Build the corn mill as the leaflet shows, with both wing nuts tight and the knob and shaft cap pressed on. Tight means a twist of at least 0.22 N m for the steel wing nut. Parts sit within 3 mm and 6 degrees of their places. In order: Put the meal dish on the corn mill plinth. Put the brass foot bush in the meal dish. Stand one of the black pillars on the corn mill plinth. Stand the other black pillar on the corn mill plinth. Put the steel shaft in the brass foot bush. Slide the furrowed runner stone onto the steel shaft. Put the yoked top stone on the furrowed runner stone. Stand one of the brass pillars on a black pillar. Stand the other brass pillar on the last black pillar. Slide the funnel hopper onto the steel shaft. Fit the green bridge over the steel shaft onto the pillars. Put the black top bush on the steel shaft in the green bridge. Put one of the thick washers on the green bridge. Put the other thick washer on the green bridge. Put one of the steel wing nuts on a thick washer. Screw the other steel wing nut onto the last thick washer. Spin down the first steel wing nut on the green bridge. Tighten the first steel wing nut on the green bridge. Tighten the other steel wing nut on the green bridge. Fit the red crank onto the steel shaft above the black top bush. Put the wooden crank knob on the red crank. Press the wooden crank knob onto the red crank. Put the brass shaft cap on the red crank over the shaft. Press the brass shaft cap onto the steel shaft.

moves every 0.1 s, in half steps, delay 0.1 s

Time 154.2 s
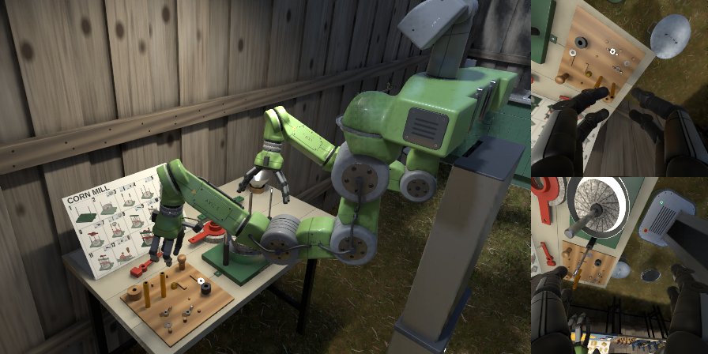C528 R511655515491594468597501474126t519420643i518580644m482580643r482420643e585620508 L443671453487599503480500402030t519523647i518477647m482477647r482523646e521636431

R513500478500472498500
R508498490500486500500e496500498
hold
hold
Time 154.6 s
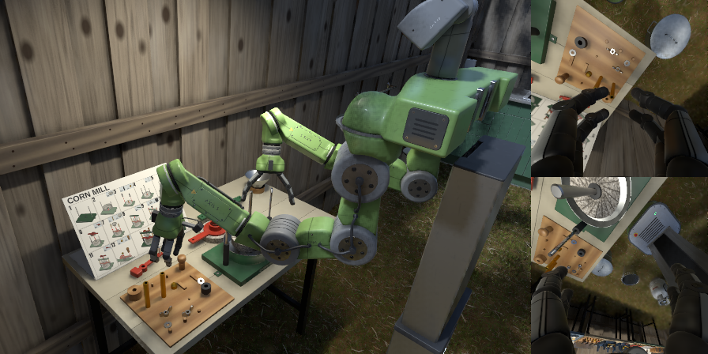C528 R514655510499595467600500498126t519420643i518580644m482580643r482420643e585616506 L443671453487599503480500402030t519523647i518477647m482477647r482523646e521636431

hold
R504500500
B503500500
B509499500
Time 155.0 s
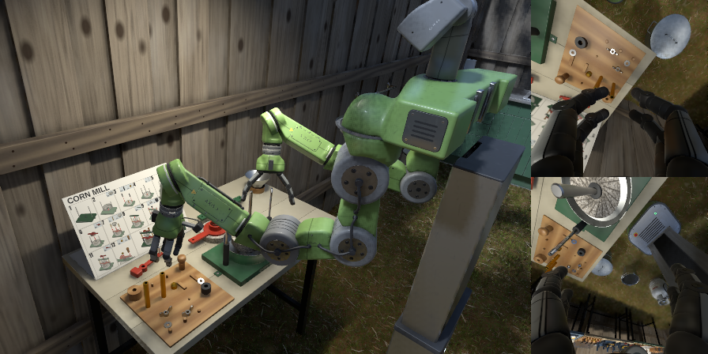C528 R514655510499594467600500498126t519420643i518580644m482580643r482420643e585616507 L443671453487599503480500402030t519523647i518477647m482477647r482523646e521636431

B517498500
B525497500
B532496500
L498502506500500500500 B537495500
